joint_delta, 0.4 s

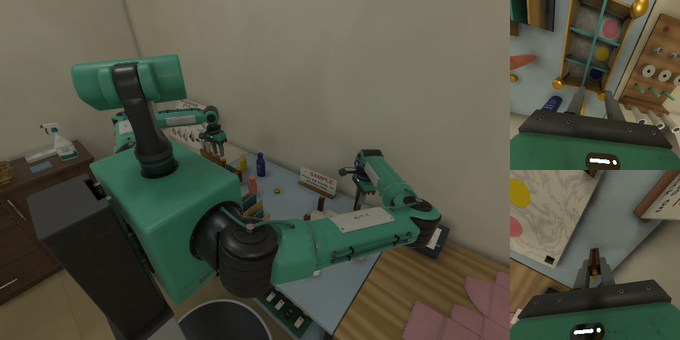R joints 81 30 -90 67 -96 82 -100, 731 -226 81, 1 0 -100, 68 74 0, 19. L joints 88 77 -89 114 88 -88 43, 500 430 179, 3 0 -100, -9 100 0, 38. Torso joints 659. Base. Camera -91 -458 772, 57 60 -56, 70 -71 -6

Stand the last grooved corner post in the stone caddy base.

R525631486655519506177481 L499500500499500501499500 B500500500
